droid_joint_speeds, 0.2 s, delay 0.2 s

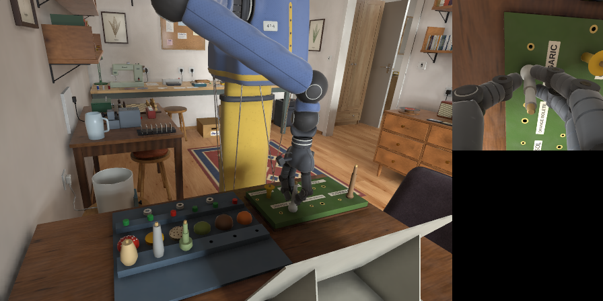R joints 87 38 -119 105 -60 -10 -26, 675 -213 836, -1 1 -100, -100 -1 1, 13, tips 0 -19 177, 15 13 178, -15 19 178. Torso joints 849. Base. Camera 1310 -721 1293, -86 35 -36, 37 93 3

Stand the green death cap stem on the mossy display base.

[0.00, 0.00, 0.00, 0.00, 0.00, 0.00, 0.00, 0.74, 0.000, 0.000, 0.000, 0.000, 0.000, 0.000, 0.000, -0.005, 0.000, 0.000, 0.000, 0.000, 0.00]
